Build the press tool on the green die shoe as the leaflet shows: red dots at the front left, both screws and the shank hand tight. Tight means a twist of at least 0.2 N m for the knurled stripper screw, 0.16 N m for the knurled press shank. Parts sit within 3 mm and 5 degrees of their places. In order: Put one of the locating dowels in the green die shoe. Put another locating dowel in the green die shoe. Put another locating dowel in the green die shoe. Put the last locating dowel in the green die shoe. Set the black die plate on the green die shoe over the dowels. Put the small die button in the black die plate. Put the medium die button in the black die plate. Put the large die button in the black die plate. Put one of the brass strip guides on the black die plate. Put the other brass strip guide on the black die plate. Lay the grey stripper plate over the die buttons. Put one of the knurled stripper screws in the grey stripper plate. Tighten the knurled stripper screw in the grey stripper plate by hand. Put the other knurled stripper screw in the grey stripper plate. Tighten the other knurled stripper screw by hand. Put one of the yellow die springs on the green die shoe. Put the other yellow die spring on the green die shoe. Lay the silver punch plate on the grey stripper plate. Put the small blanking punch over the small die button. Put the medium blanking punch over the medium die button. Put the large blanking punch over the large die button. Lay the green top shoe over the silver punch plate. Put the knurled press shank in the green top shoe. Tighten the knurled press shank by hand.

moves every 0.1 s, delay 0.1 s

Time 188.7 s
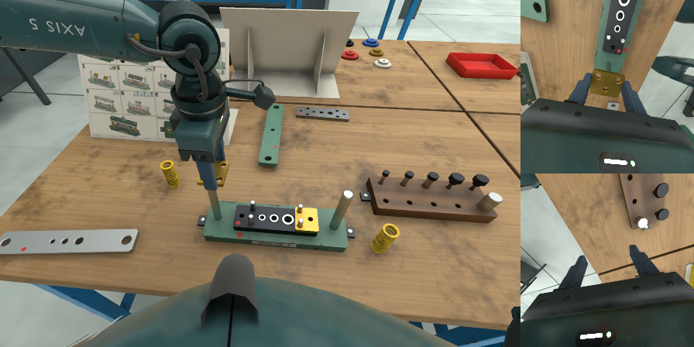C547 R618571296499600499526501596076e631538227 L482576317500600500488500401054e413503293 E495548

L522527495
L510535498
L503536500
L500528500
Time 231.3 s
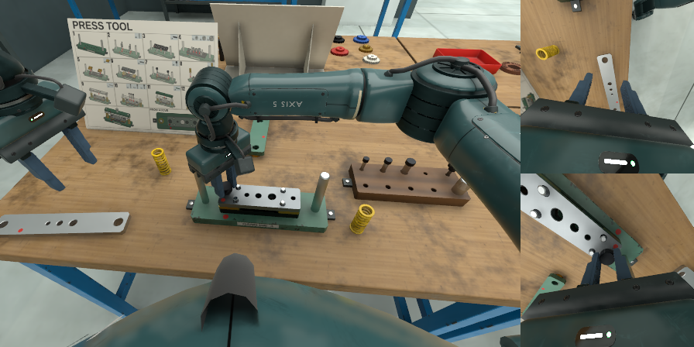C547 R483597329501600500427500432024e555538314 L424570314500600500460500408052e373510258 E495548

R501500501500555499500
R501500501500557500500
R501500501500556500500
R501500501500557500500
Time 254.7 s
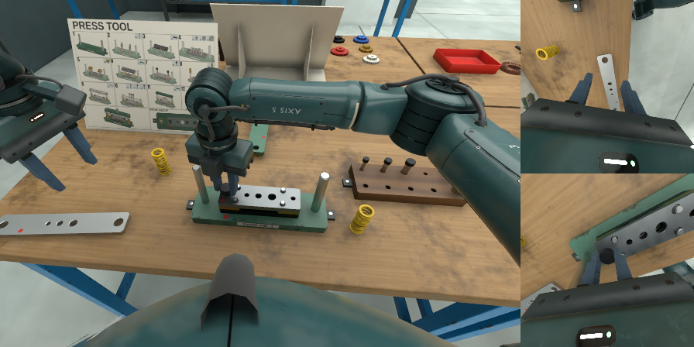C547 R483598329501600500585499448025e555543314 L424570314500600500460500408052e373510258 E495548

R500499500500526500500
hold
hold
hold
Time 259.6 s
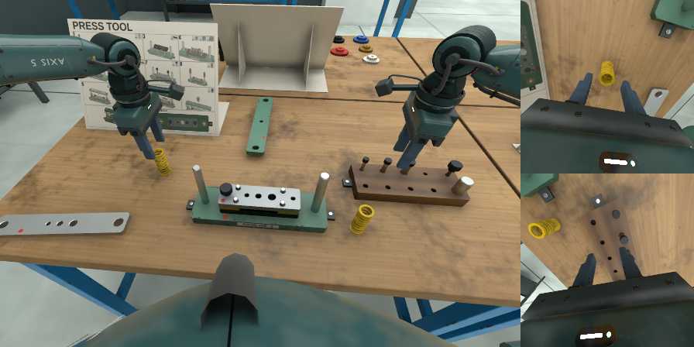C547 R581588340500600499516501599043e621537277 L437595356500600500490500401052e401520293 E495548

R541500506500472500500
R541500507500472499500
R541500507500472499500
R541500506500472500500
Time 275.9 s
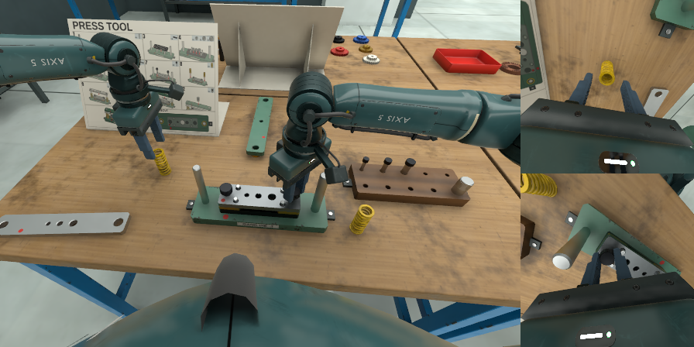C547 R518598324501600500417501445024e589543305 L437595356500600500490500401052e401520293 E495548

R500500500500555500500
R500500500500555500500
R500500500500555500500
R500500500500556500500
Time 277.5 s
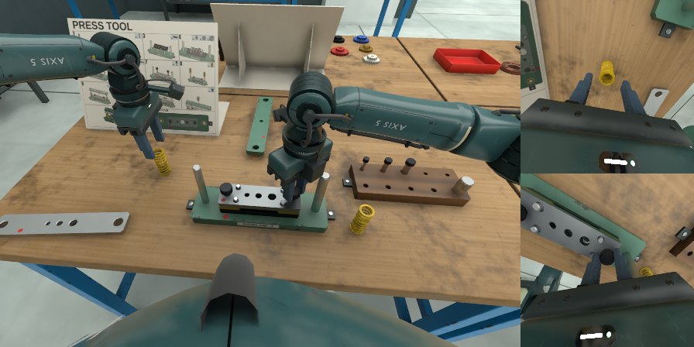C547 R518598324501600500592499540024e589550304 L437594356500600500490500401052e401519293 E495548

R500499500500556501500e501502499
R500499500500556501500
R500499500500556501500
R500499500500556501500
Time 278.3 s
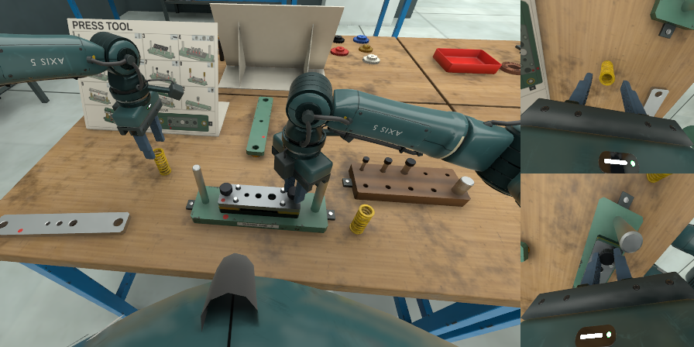C547 R518598324502600500531499405024e587555303 L437594356500600500490500401052e401519293 E495548

R500499501500521501500
hold
hold
R500499501500499501510
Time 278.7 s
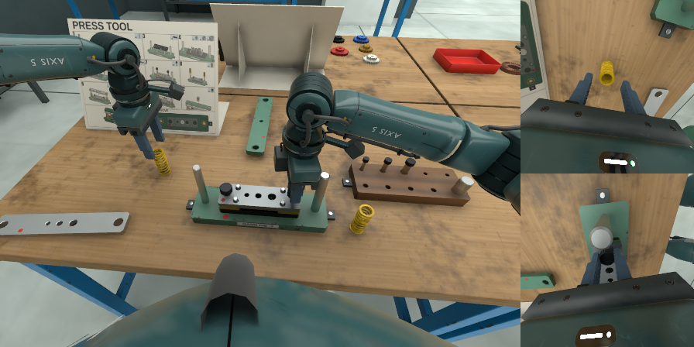C547 R518598324501600499503499400024e587556303 L437594356500600500490500401052e401519293 E495548

R500499501500499501507
hold
R500500499500500500500
R500500499500496500500
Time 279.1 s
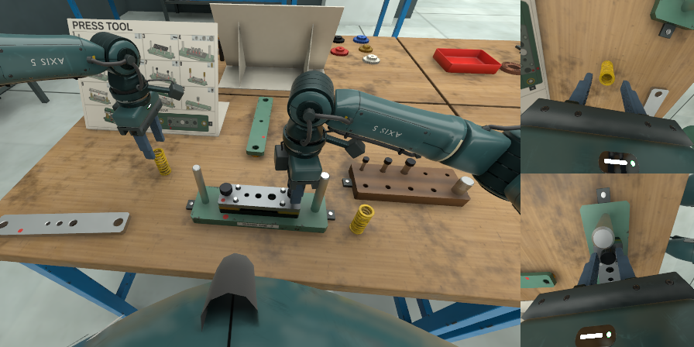C547 R518598324500600500503500400031e588556303 L437594356500600500490500401052e401519293 E495548

R500500500500477500500
R500500500500457500500
R500500500501447499500
R500500500501444500500
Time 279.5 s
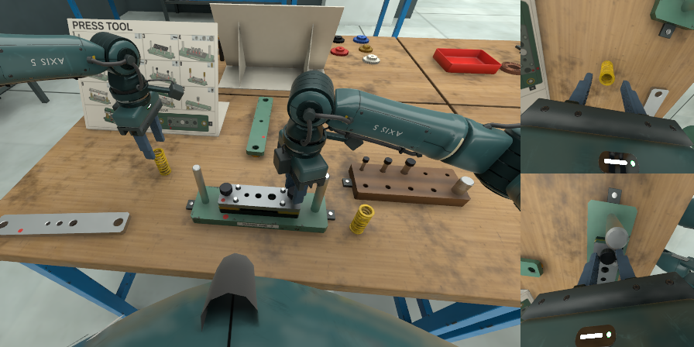C547 R518598324501600499535499406031e588555303 L437594356500600500490500401052e401519293 E495548

R500500500500443500500
R501500500500444500500
R500501500500445500500
R500500500501444500500
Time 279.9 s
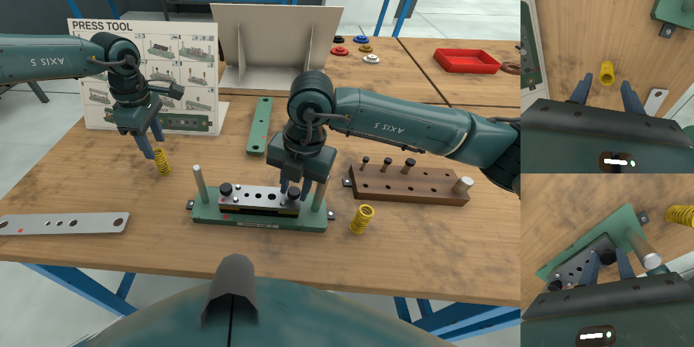C547 R518598324501600499596499472031e588552304 L437594356500600500490500401052e401519293 E495548

R499500500501443500500
R500500499500444500500
R500500500500444500500e500490502
R500500500500444500500
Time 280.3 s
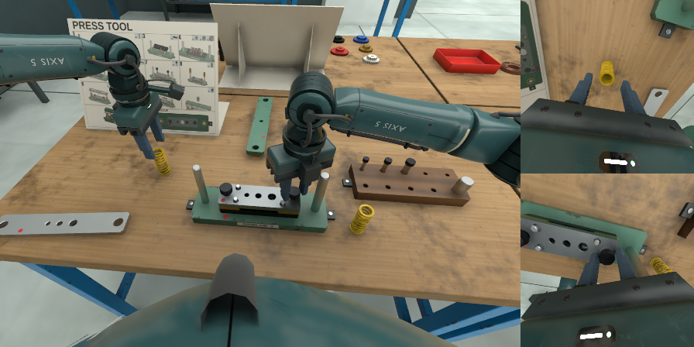C547 R518598324501600499585500553031e589549305 L437594356500600500490500401052e401519293 E495548

R500500500500444500500
R500500500500444500500
R500500500501444500500
R500500500501445500500
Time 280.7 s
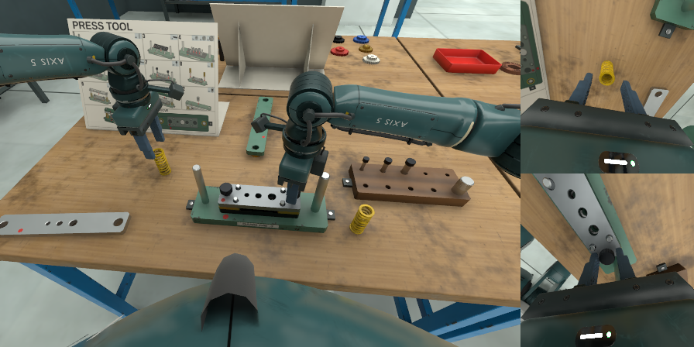C547 R518598324501600499518500598031e589546305 L437594356500600500490500401052e401519293 E495548

R500500500500444500500
R500500500500444500500
R500500500500444500500
R500500500500444500500
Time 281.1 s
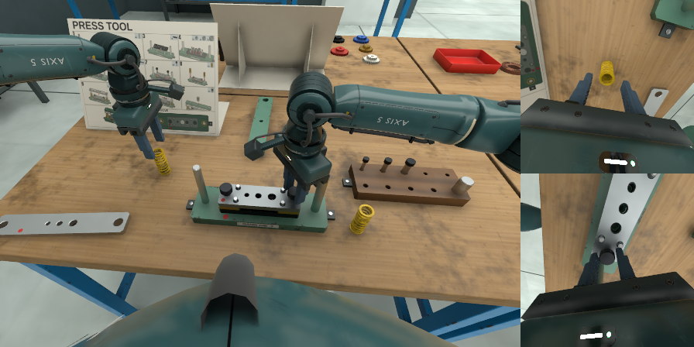C547 R518598324501600500439501579031e589545305 L437594356500600500490500401052e401519293 E495548

R500500500500444500500
R500500500500445500500
R500500500501444500500
R500500500501444500500
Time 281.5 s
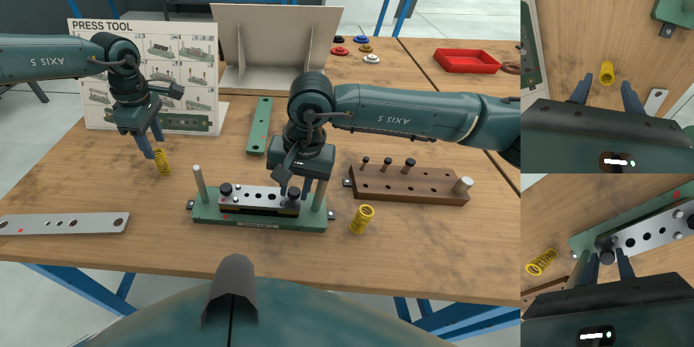C547 R518598324501600500400501509031e589544305 L437594356500600500490500401052e401519293 E495548

R500500500500444499500
R500500500500449499500
R500500500500468500500
hold
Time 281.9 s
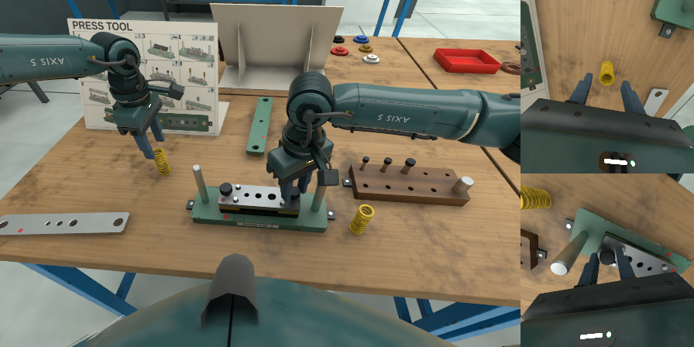C547 R518598324501600500423501437031e589543305 L437594356500600500490500401052e401519293 E495548

hold
hold
R500500500500500500469
hold
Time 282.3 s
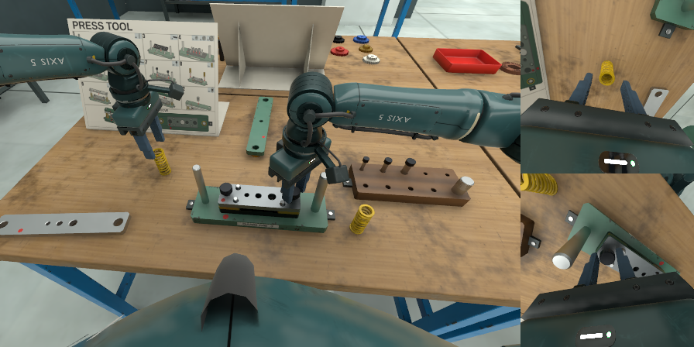C547 R518598324501600500425500434031e589543305 L437594356500600500490500401052e401519293 E495548

hold
hold
R500500500500512500500
R500500500500534500500
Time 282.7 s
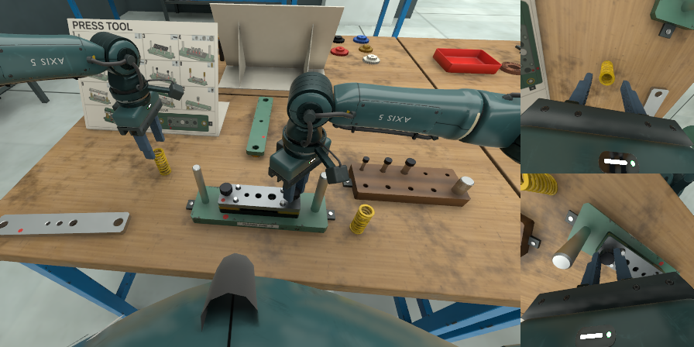C547 R518598324501600500424500435024e589543305 L437594356500600500490500401052e401519293 E495548

R500500500500550500500
R500500500500555500500
R500500500500556500500e500500500
R500500500500556500500
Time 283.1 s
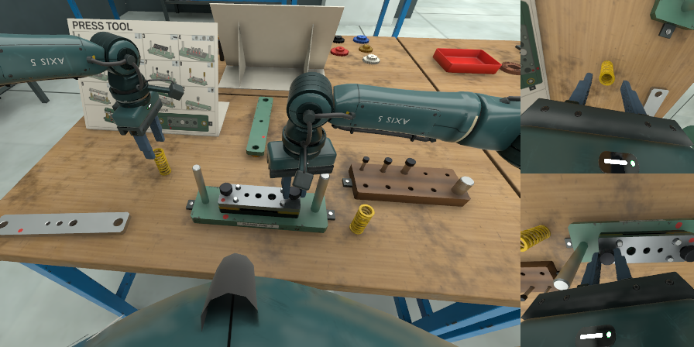C547 R518598324501600500401501513024e589544305 L437594356500600500490500401052e401519293 E495548

R500500500500556500500
R500499500500556500500
R500499500500556501500
R500499500500556501500
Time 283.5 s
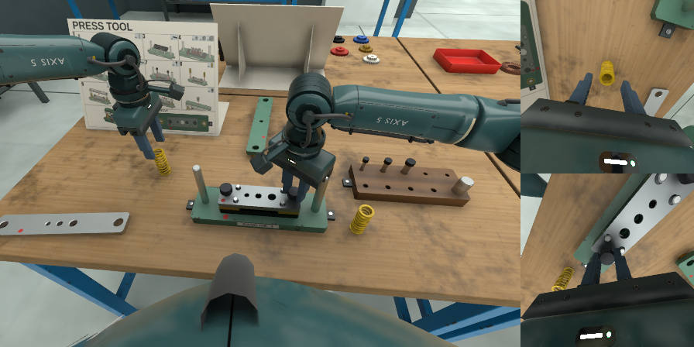C547 R518598324501600500442501582024e589546305 L437595356500600500490500401052e401520293 E495548

R500499500500556501500
R500499500500556501500
R500499500500556501500
R500499500500556501500e502501499
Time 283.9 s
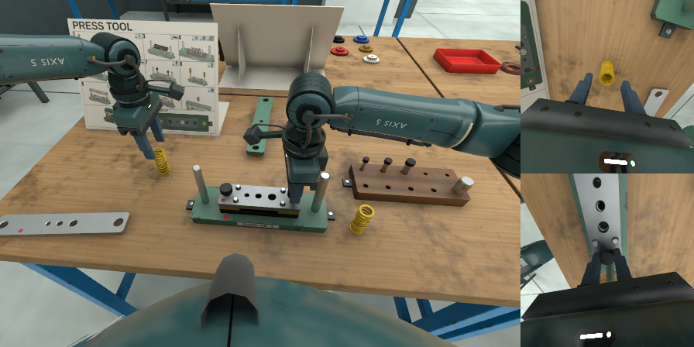C547 R518598324501600500522500598024e589548305 L437595356500600500490500401052e401520293 E495548

R500499500500556501500
R500499500500556500500
R500499500500557500500
R500499500500556501500
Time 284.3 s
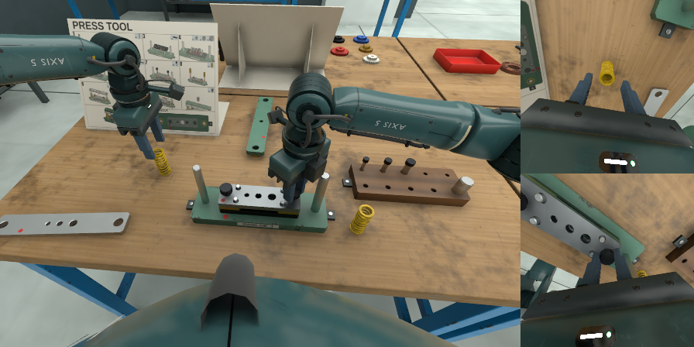C547 R518598324501600500587499549024e588549305 L437595356500600500490500401052e401520293 E495548

R500499500500556501500
R500499500500557501500
R500499500500556501500
R500499500500556501500
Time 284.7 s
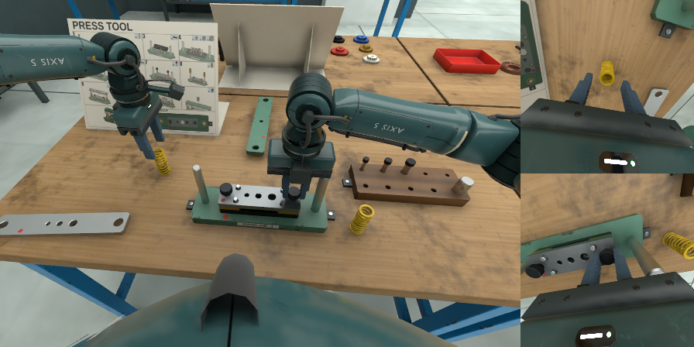C547 R518598324502600500598498478024e588551304 L437595356500600500490500401052e401520293 E495548

R500498501500556501500e501502499
R500498501500556501500
R500498501500556501500
R500498501500555501500
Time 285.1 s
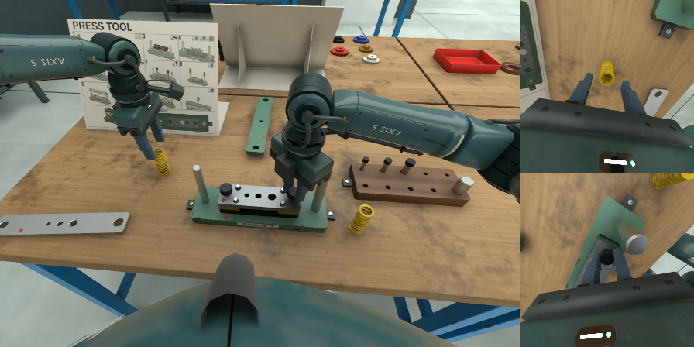C547 R518598324502600499541499409024e588554304 L437595356500600500490500401052e401520293 E495548

R500498501500543501500
R500498501500520501500
hold
hold
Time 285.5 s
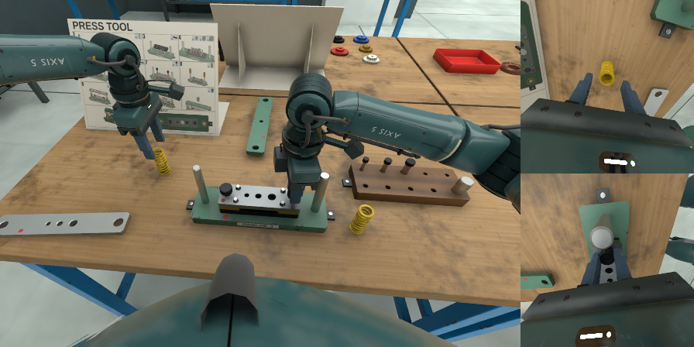C547 R518598324501600499503499400024e587556303 L437595356500600500490500401052e401520293 E495548

R500498501500500501510
R500498501500500501507
hold
hold
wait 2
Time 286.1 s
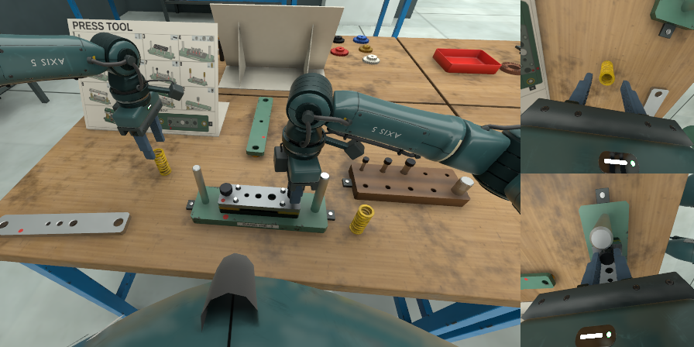C547 R518598324501600500503499400028e587556303 L437595356500600500490500401052e401520293 E495548

R501500499500496500500
R501501499500477500500
R500501500500457500500
R500500500501446500500
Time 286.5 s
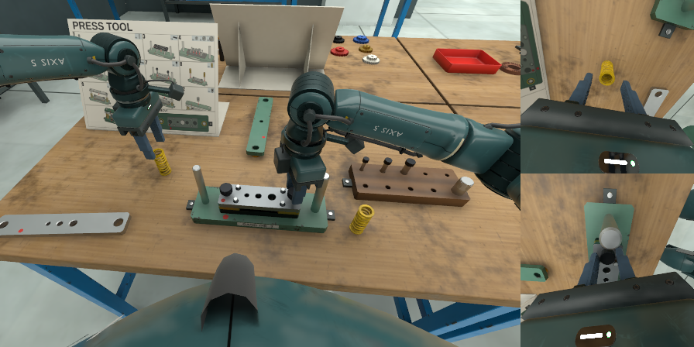C547 R518598324501600499526499403031e588555303 L437595356500600500490500401052e401520293 E495548

R500500500501444500500
R500500500500444500500
R500500500500444499500
R500500500500444500500
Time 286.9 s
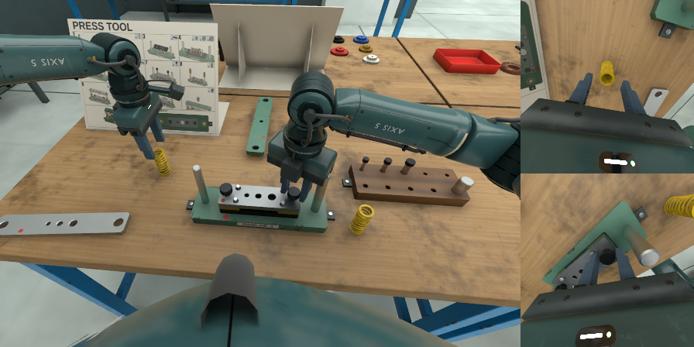C547 R518598324501600499593499462031e588552304 L437595356500600500490500401052e401520293 E495548

R499500500500444500500
R500500500501444500500
R500500499501444500500
R500500499500444500500
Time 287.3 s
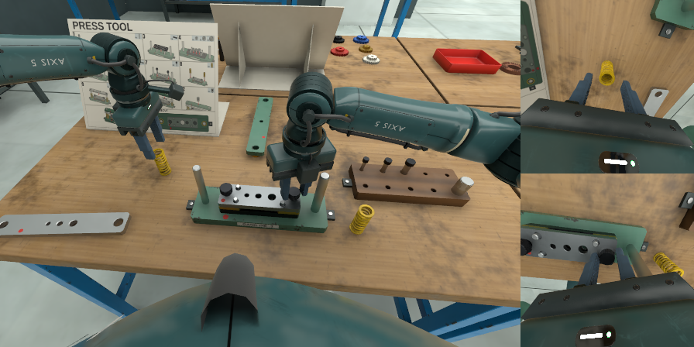C547 R518598324501600500590499544031e589550304 L437595356500600500490500401052e401520293 E495548

R500500500500444500500
R500500500500444500500
R500500500500444500500
R500500500500444500500
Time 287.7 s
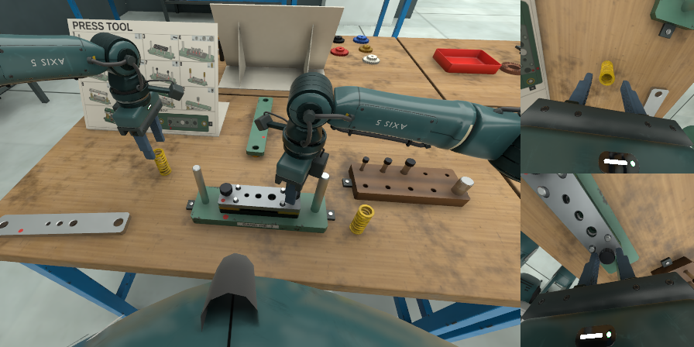C547 R518598324501600499528500596031e589548305 L437595356500600500490500401052e401520293 E495548

R500500500500444500500
R500500500500445500500
R500500500500444500500
R500500500500444500500
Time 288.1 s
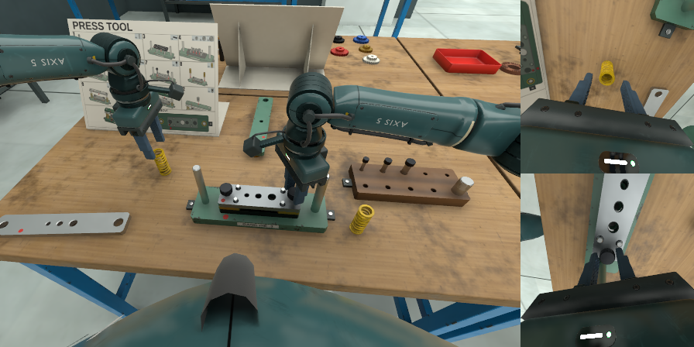C547 R518598324501600499457501590031e589547305 L437595356500600500490500401052e401520293 E495548

R500500500501444500500
R500500500501445500500
R500500500500444500500
R500500500500444500500
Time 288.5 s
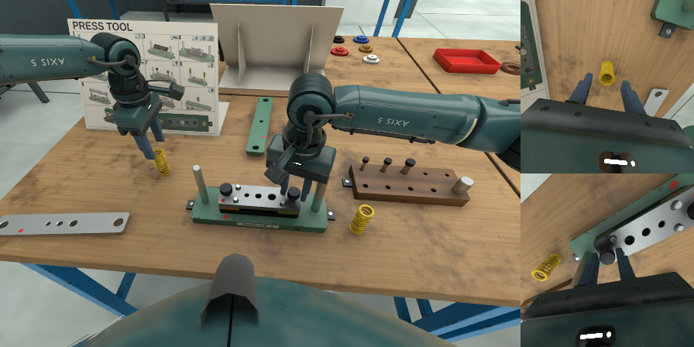C547 R518598324501600500404501528031e589545305 L437595356500600500490500401052e401520293 E495548

R500500500500445500500
R500500500500445499500
R500500500500449499500
R500500500500468500500
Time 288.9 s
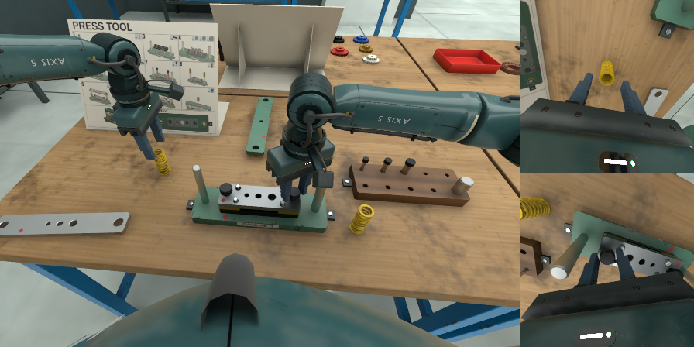C547 R518598324501600500418501442031e589543305 L437595356500600500490500401052e401520293 E495548

hold
R500500500500498500500
hold
R500500500500500500469
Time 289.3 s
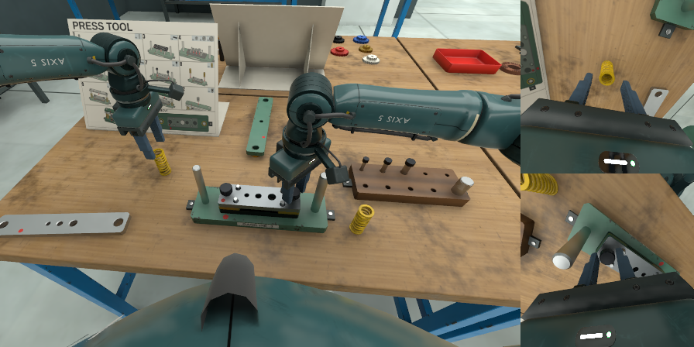C547 R518598324501600500425501433031e589543305 L437595356500600500490500401052e401520293 E495548

hold
hold
hold
R500500500500513500500e501498500
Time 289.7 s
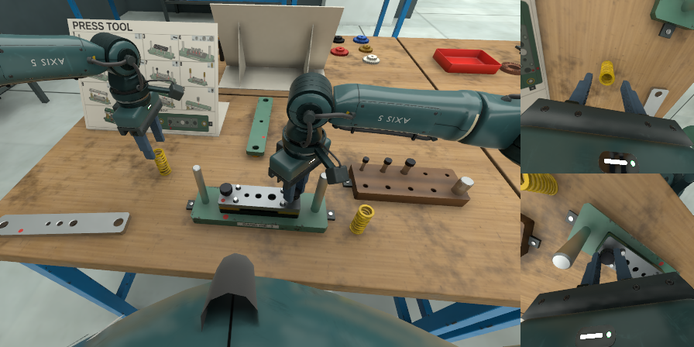C547 R518598324501600500425501434024e589543305 L437595356500600500490500401052e401520293 E495548

R500500500500534500500
R500500500500549500500
R500500500500555500500
R500500500500556500500
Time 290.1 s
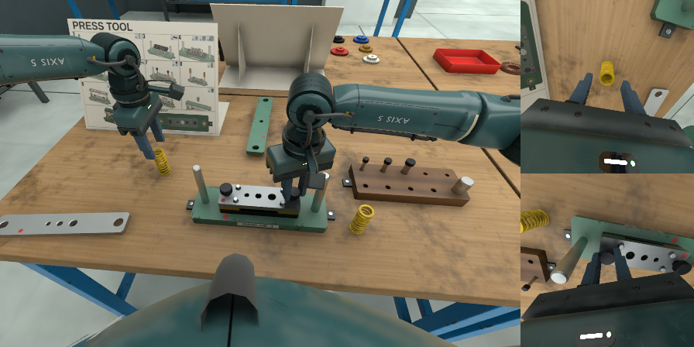C547 R518598324501600500400501491024e589544305 L437595356500600500490500401052e401520293 E495548

R500500500500556500500
R500499500500557501500e502501499
R500499500500556501500
R500499500500556501500
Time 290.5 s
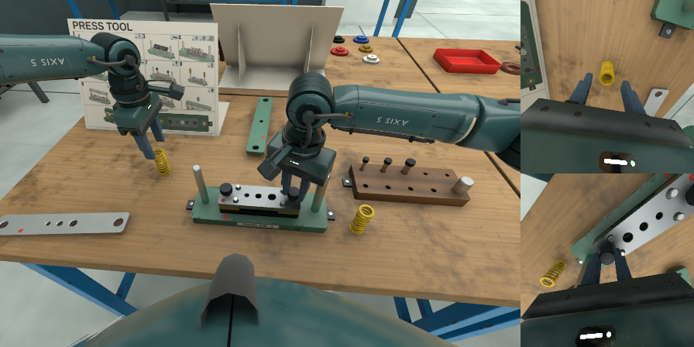C547 R518598324501600500427501568024e589545305 L437595356500600500490500401052e401520293 E495548

R500499500500556501500
R500499500500556501500
R501499500500556500500
R501499500500556500500
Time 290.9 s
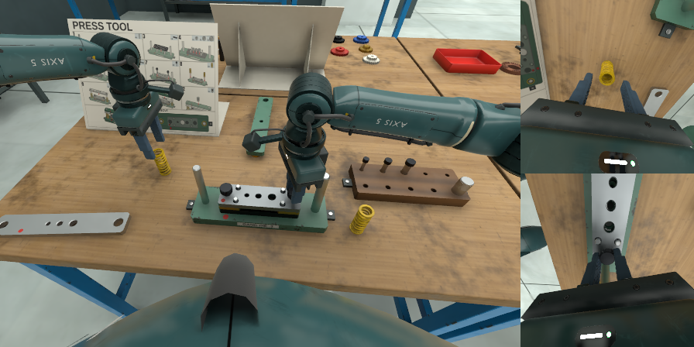C547 R518598324501600500491501600024e589547305 L437595356500600500490500401052e401520293 E495548

R501499500500556500500
R501499500500556500500e500501500
R500499500500556500500
R500499500500556500500
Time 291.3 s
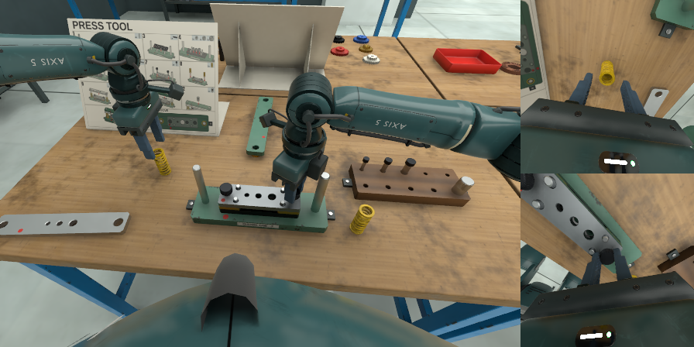C547 R518598324501600500575499566024e589548305 L437594356500600500490500401052e401519293 E495548

R501499500500556501500
R501499500500556501500
R500499500500556501500
R500499500500556501500
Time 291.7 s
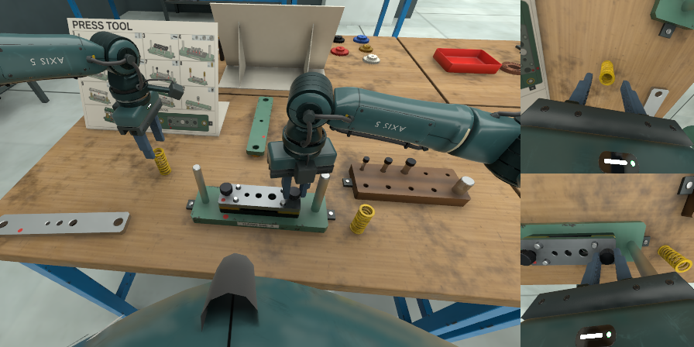C547 R518598324501600500599499489024e588551304 L437594356500600500490500401052e401519293 E495548

R500498500500556501500
R500498500500556501500e500503499
R500498500500556501500
R500498500500556501500
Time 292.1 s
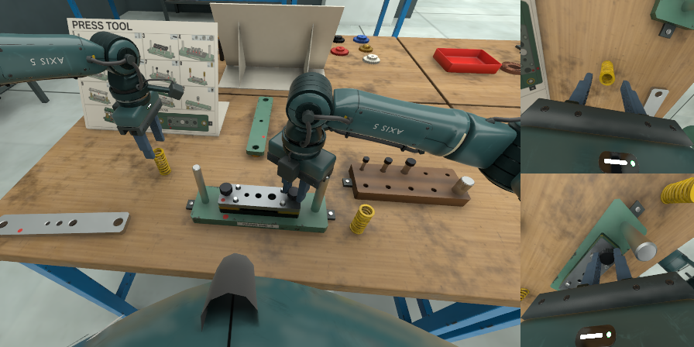C547 R518598324502600500559499419024e588553304 L437594356500600500490500401052e401519293 E495548

R500498501500555501500
R500498501500543501500
R500498501500521501500
hold
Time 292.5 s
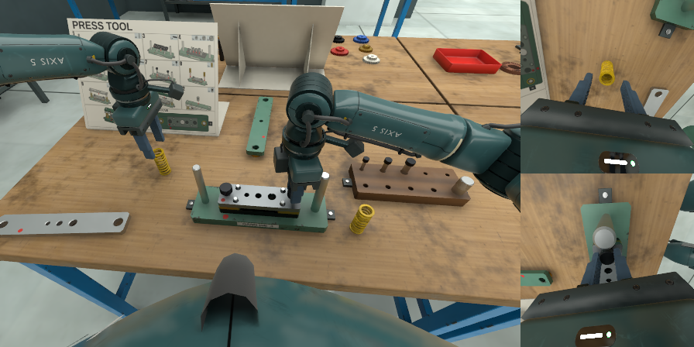C547 R518598324501600500503500400024e588555303 L437594356500600500490500401052e401519293 E495548

hold
R500498501500500500510
R500498501500500500507
hold
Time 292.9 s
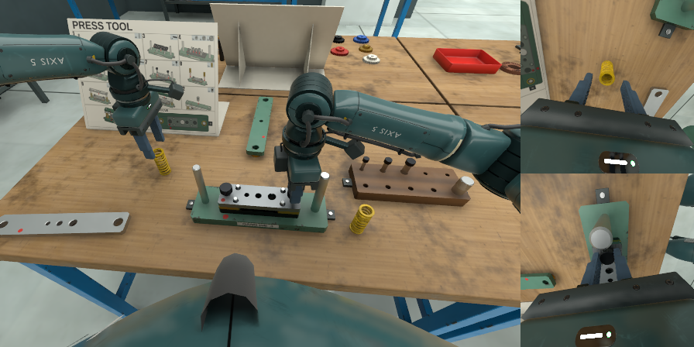C547 R518598324501600500502500400031e587555304 L437594356500600500490500401052e401519293 E495548

hold
R500501499500495500500
R500501499500477500500
R501500500500457500500
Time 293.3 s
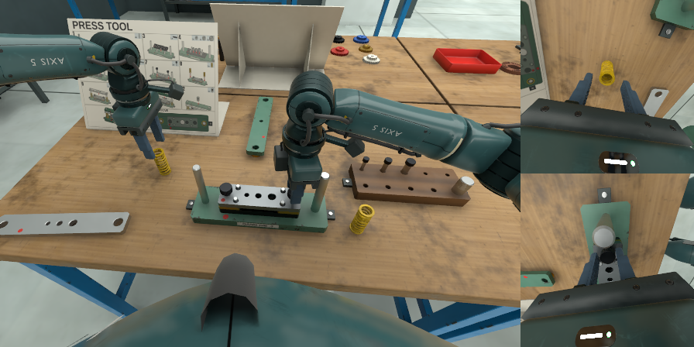C547 R518598324501600500517500401031e588555304 L437594356500600500490500401052e401519293 E495548

R501500500500447500500
R500500500500444500500
R499500500500444500500
R500500500500444500500
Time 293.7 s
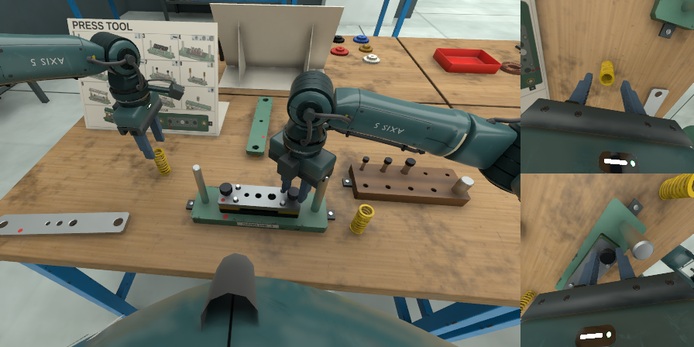C547 R518598324501600499583499444031e588552304 L437594356500600500490500401052e401519293 E495548

R500500500501444500500
R500500500501444500500
R500500499500444500500
R500500500500444500500
